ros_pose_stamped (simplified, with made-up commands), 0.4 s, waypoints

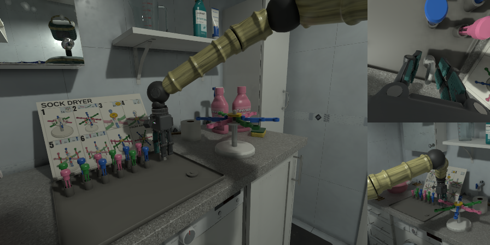R 895 -182 45, 0 0 -100, 100 -8 1, 44. Base. Camera 326 224 307, 71 -66 -22, -69 -72 -5
pose: {position: {x: 0.8949, y: -0.1821, z: 0.0450}, orientation: {x: 0.736, y: 0.677, z: 0.001, w: 0.002}}
gripper: {position: 0.0436}
base: {forward: 0.0000, left: 0.0000, turn_left: 0.000}

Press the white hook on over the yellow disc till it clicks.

pose: {position: {x: 0.8945, y: -0.1816, z: 0.0282}, orientation: {x: 0.735, y: 0.678, z: 0.002, w: 0.004}}
base: {forward: 0.0001, left: 0.0000, turn_left: 0.000}
